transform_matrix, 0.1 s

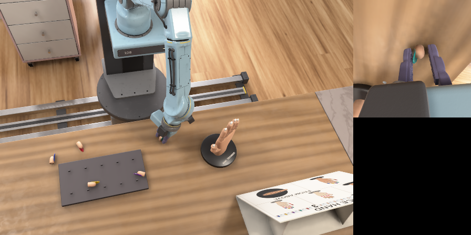R 633 11 20, 14 -23 -96, -87 -49 -1, 24. Base. Camera 1141 -174 1129, -46 20 -87, 23 97 10
matrix: 0.475 -0.869 0.137 0.633 -0.839 -0.494 -0.227 0.011 0.265 -0.007 -0.964 0.020; gripper: 0.024
base: 0.000 0.000 0.000

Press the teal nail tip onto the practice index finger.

matrix: 0.475 -0.869 0.137 0.632 -0.839 -0.494 -0.227 0.011 0.265 -0.007 -0.964 0.018
